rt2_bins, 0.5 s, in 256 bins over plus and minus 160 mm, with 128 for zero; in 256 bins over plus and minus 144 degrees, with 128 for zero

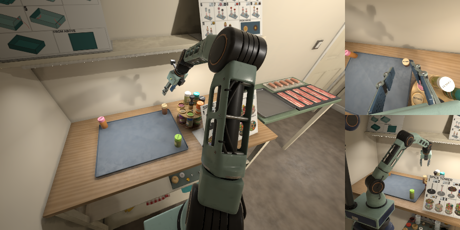R 697 -124 1115, 48 20 -86, 38 -92 0, 54. Base. Head -20 43. Camera -2 106 1577, 69 -25 -68, -35 -94 0

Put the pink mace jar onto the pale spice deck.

0 141 218 111 128 127 122 155 128 128 128 128 128
